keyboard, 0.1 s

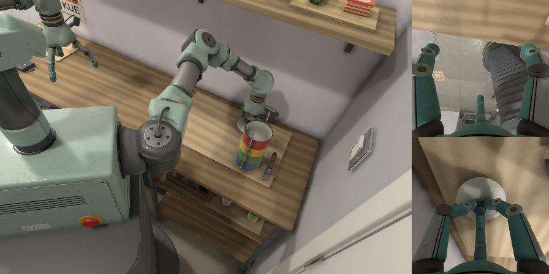R 272 795 752, 4 100 7, -90 7 -43, 16, tips 0 -16 146, 13 8 146, -15 9 146. L -420 555 740, 0 100 0, 98 0 18, 142, tips 0 82 147, 71 -41 147, -71 -41 147. Base. Camera 854, 7 77 63, 100 -10 0

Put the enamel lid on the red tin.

R> a16 r18 s1 x15
